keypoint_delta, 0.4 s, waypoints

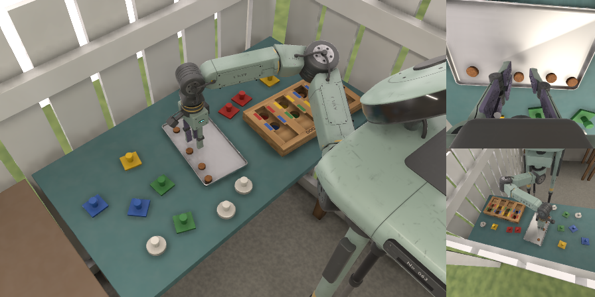R -86 942 799, 1 100 0, 58 0 -81, 32. Base. Camera 996, 0 78 63, 100 0 0

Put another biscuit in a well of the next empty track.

R485503491496499502496500502 B500500500
